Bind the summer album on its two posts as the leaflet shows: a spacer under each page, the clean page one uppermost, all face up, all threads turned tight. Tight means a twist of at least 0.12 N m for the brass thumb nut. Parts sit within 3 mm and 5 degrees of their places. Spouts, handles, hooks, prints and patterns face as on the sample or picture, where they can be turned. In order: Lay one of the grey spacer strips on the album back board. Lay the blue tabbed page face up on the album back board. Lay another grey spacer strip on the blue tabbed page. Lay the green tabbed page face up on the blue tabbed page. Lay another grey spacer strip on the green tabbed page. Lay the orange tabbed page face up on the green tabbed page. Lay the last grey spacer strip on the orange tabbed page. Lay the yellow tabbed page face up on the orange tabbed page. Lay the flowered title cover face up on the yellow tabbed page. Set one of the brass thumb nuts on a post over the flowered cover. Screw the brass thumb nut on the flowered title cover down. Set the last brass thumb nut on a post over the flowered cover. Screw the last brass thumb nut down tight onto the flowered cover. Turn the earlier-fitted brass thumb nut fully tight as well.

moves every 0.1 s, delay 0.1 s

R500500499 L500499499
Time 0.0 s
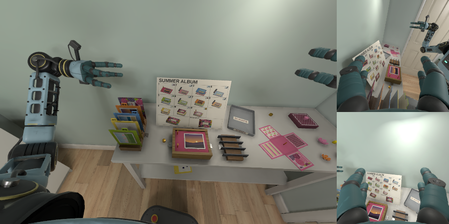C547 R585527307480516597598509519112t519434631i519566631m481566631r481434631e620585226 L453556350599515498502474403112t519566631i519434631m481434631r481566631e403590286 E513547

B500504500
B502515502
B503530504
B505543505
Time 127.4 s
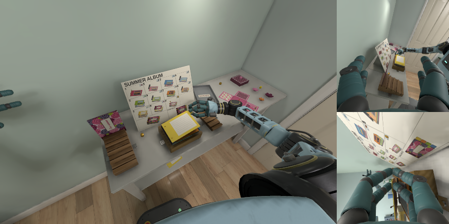C548 R534622361401510507510599497000t519493630i519506630m481506631r481491631e603590286 L395556304584515552554474420112t519566631i519434631m481434631r481566631e388589223 E480549

Ri500497499e492509500
hold
hold
hold
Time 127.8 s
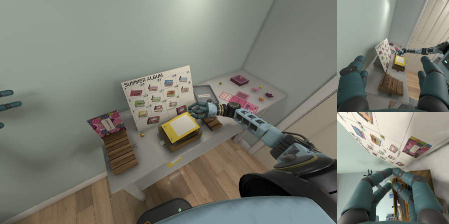C548 R534624361401509507508600496000t519493630i519506630m481506631r481491631e601592286 L395556304584515552554474420112t519566631i519434631m481434631r481566631e388589223 E480549

hold
R501499499501500498500t500501500i500497499m500496498
R501498499502500496500t500498500i500501500m500500499r500501499
R501498499505500491500t500495500i500505500m500504499r500498500e506497496
R500499499507500487500i500506501m500506500r500497501
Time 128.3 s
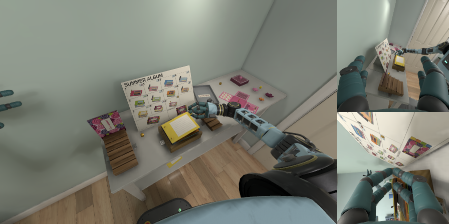C548 R534623360401511507511599497000t519492631i519507630m481507631r481491631e602591286 L395556304584515552554474420112t519566631i519434631m481434631r481566631e388589223 E480549

R500499499510501483500t500497501r500497501
R501499500511501481500
R503499500511500480500i500501500m500501500r500499500
R504499501511500480500
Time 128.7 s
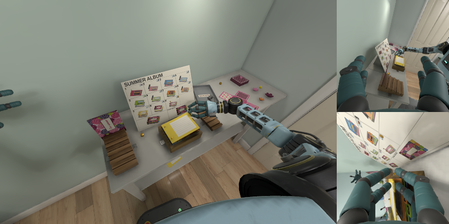C548 R534624361405530510531595508008t519488631i519512631m481512631r481488631e607585284 L395556304584515552554474420112t519566631i519434631m481434631r481566631e388589223 E480549

R506499502510500482500
R507499503508500485500
R506499502505500491500
hold
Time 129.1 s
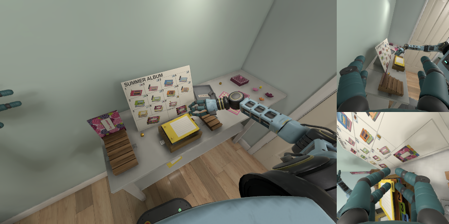C548 R536624362413547514549586517008t519488631i519512631m481512631r481488631e610580284 L395556304584515552554474420112t519566631i519434631m481434631r481566631e388589223 E480549

hold
hold
R503491499502496499500t500496500i500504500m500504500r500496500
R506483499504491499500
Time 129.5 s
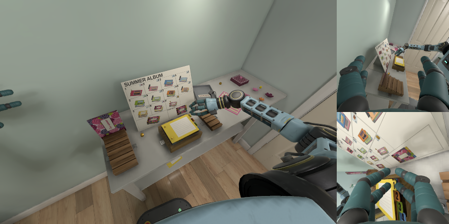C548 R537623362414550514552583519010t519487631i519513631m481513631r481487631e611578284 L395556304584515552554474420112t519566631i519434631m481434631r481566631e388589223 E480549

R506473499507486498500
R503469497509483498500
R495467494510481497500
R486469490510480497500
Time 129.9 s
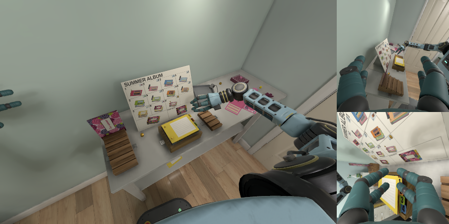C548 R538614361414551504549579537016t519484631i519516631m481516631r481484631e610576287 L395556304584515552554474420112t519566631i519434631m481434631r481566631e387589223 E480549

R478471486510479497500
R475472484510480497500
R473473483510480498500
R473473484510480498500
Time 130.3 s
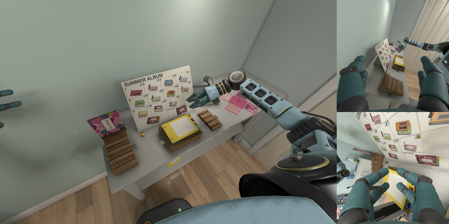C548 R530604356417555489541572557016t519484631i519516631m481516631r481484631e607577292 L395556304584515552554474420112t519566631i519434631m481434631r481566631e388589223 E480549

R473473484510480498500
R473473484510480497500
R473472483510480497500
R473472483510480498500
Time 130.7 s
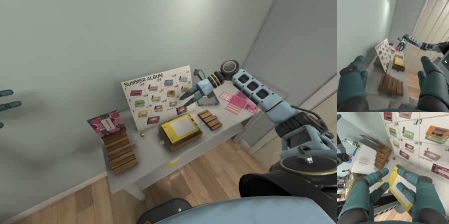C548 R520595351423560477527562573016t519484631i519516631m481516631r481484631e601577299 L395556304584515553554474420112t519566631i519434631m481434631r481566631e388589223 E480549

R472473483510480498500
R471474484511480498500
R468475484511480498500
R465477485512481498500
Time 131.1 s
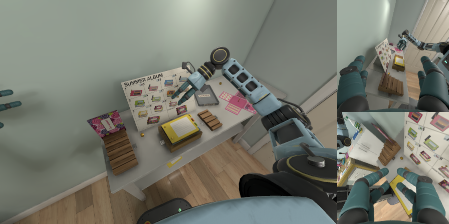C548 R510586345432566468510552585016t519484631i519516631m481516631r481484631e592577306 L395556304584515553554474420112t519566631i519434631m481434631r481566631e388589223 E480549

R460479485512481498500
R455482485513482499500
R449485486514483500500
R445489486515484500500
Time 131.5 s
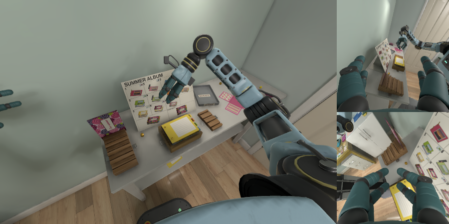C548 R495580341441573464491538592016t519484631i519516631m481516631r481484631e578574314 L395556304584515553554474420112t519566631i519434631m481434631r481566631e388589223 E480549

R440492487516484501500e451487516
R436494487516485501500
R433496488517485502500
R433497488517485502500
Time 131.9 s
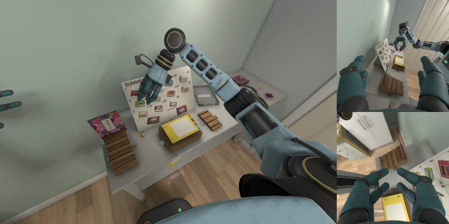C548 R473578337448579468472520594016t519484631i519516631m481516631r481484631e560570319 L395556303584515553554474420112t519566631i519434631m481434631r481566631e388589223 E480549

R434497488517486502500
R436498488516487502500
R442503487513489502500
R451508487510492502500
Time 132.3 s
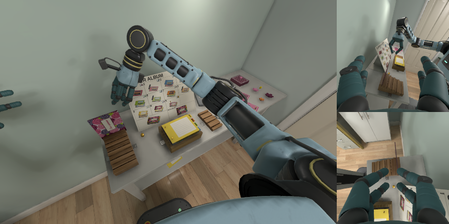C548 R453578334452584474458505591016t519484631i519516631m481516631r481484631e545565320 L395556303584515553554474420112t519566631i519434631m481434631r481566631e388589223 E480549

R464512487
R475513489
R487510493
hold
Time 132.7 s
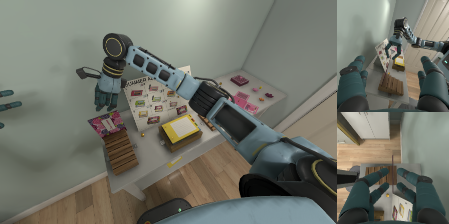C548 R440582330453585476453498588016t519484631i519516631m481516631r481484631e534563317 L396556304584515553554474420112t519566631i519434631m481434631r481566631e388589223 E480549

R500502499500500501500
hold
R502500499
R502500499
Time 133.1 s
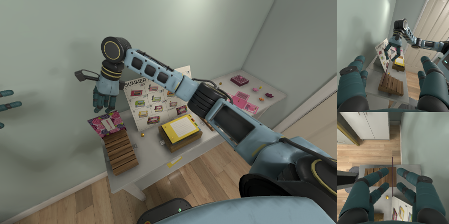C548 R439583329452585476453498588016t519484631i519516631m481516631r481484631e533564317 L396556304584515552554474420112t519566631i519434631m481434631r481566631e388589223 E480549

R500505498
R498511498
R497515497
R496516497
R496516496
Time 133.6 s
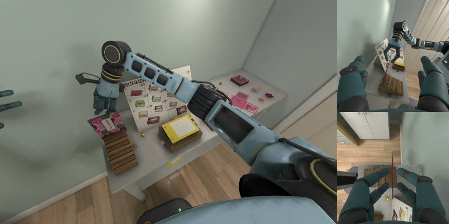C548 R438586329452585476453498588016t519484631i519516631m481516631r481484631e532566316 L396556304584515552554474420112t519566631i519434631m481434631r481566631e388589223 E480549

R497515496
R498510497
hold
hold
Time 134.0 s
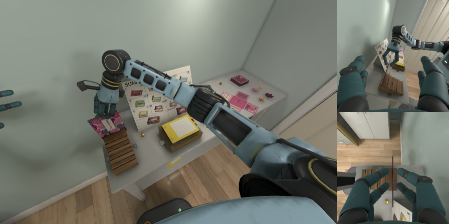C548 R437591328452585476453498588016t519484631i519516631m481516631r481484631e532568315 L396556304584515552554474420112t519566631i519434631m481434631r481566631e388589223 E480549

Rt500506500i500495500m500495500r500506500
R502499499
Rt500506500i500495500m500495500
Rt500506500i500495500m500495500r500506500
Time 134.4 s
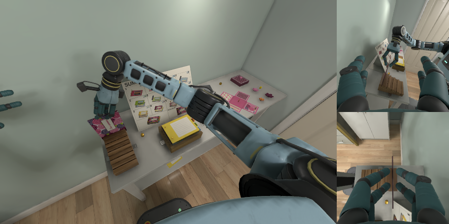C548 R437591328452585476453498588007t519489632i519512631m481512631r481489631e532568315 L396556304584515552554474420112t519566631i519434631m481434631r481566631e388589223 E480549

Rt500506500i500495500m500495500r500506500
Ri500495500m500495500r500506500
Rm500499500r500501500
Rt500508495i500488494m500488494r500512493
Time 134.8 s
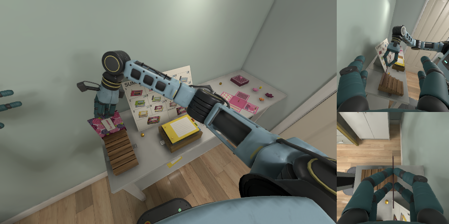C548 R437591328452585476453498588000t519494632i519508632m481509632r481493632e532568315 L396556304584515552554474420112t519566631i519434631m481434631r481566631e388589223 E480549

Rt500512493i500483491m500483491r500518490
Rt500505497i500494496m500493496r500507496
Rt500502499i500497498m500496498r500504498
Ri500497498
Rt500502499i500497498
Rt500502499
R502499500
R503499500
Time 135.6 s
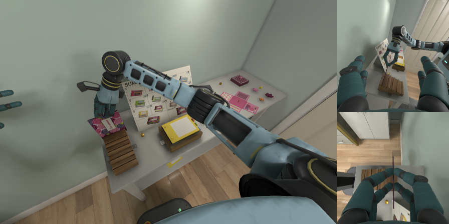C548 R437591328452585476453498588000t519495630i519508630m481508631r481493631e532568315 L396556304584515552554474420112t519566631i519434631m481434631r481566631e388589223 E480549

hold
hold
hold
R502489499
R502478499e498487502
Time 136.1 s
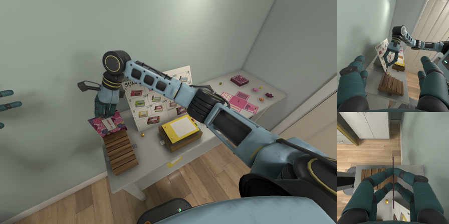C548 R437591328452585476453498588000t519495630i519508630m481508631r481493631e532568315 L396556304584515552554474420112t519566631i519434631m481434631r481566631e388589223 E480549

R506468500t500501499e499482504
R512466504e503482505
R526472512e514489507
R541481520i500497499e527497509
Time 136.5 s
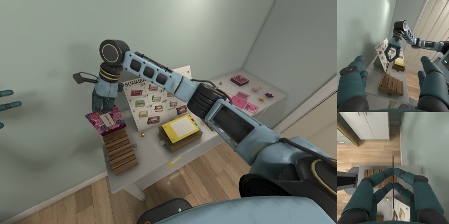C548 R439581329452585477453498588000t519495630i519508630m481508631r481493631e534563317 L396556304584515552554474420112t519566631i519434631m481434631r481566631e388589223 E480549

R553488525499501500500e535503510
R558492524497503500500e541505509
R561493517492507499500
R562495509488510498500
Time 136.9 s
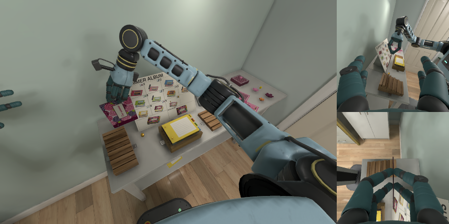C548 R456577337451584476455499589000t519495630i519508630m481508631r481493631e548564320 L396556303584515552554474420112t519566631i519434631m481434631r481566631e388589223 E480549

R560495502485513498500t500502499
R557496498483514498500
R555497495482515498500
R553498494482515498500i500496499
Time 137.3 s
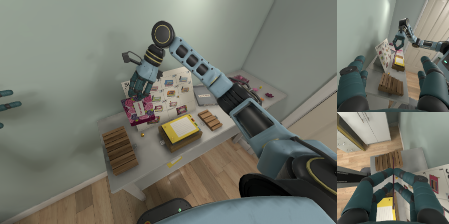C548 R474575338448581471467513594000t519495630i519508630m481508631r481493631e560568320 L395556303584515552554474420112t519566631i519434631m481434631r481566631e388589223 E480549

R552499495482516499500
R550500496482516500500
R547504497481515501500
R542508498481515502500
